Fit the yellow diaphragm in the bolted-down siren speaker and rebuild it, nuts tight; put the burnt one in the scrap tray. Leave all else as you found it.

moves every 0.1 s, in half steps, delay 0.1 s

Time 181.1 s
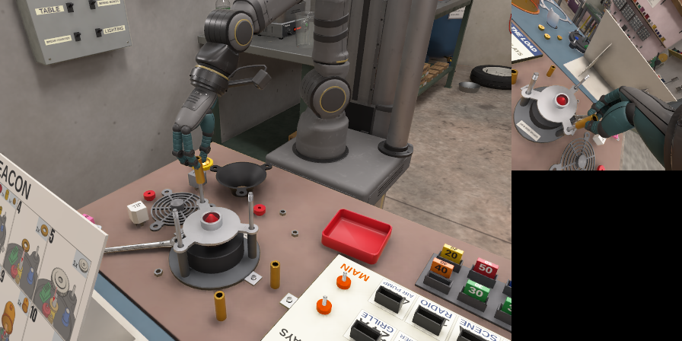C532 R476578387500600500436500423007t513530604i520549605m505549606e541516467

R498446501
R506452499
R519464498
R544486496e543502503
R574514494
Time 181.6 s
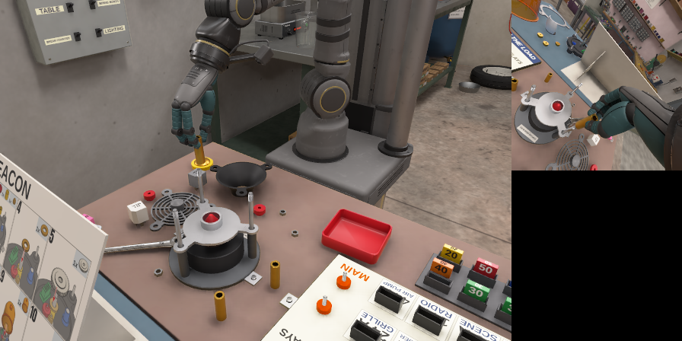C532 R478569387500600500436500423007t513530604i520549605m505549606e544516467

R598544494
R610564493
R609582493
R600598493
R581614495
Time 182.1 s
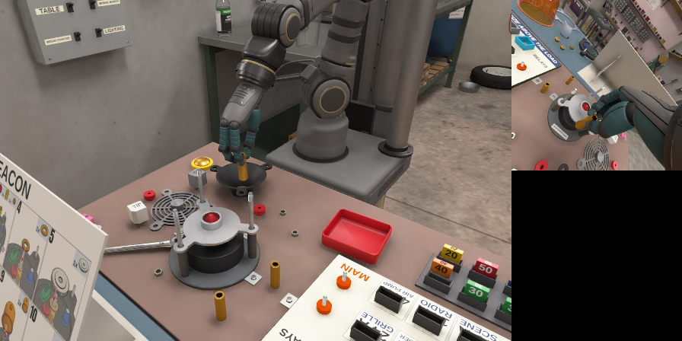C532 R497579385500600500436500423007t513530604i520549605m505549606e556517469

R559626496
R539622498500500500500
R522608499
R511582500
R504556500t499510497i498494498
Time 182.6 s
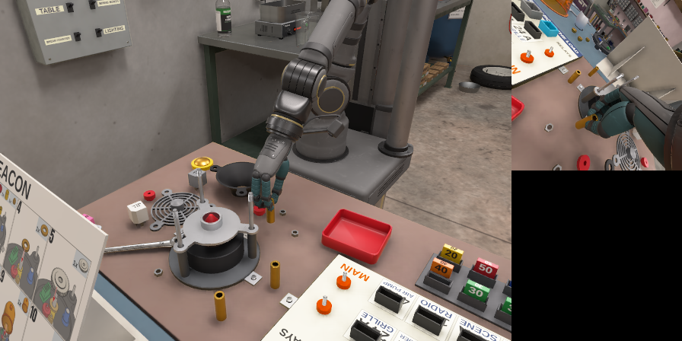C532 R507602385500600500436500423007t513530604i520549605m505549606e558518467

R502534499
hold
hold
hold
R498500501
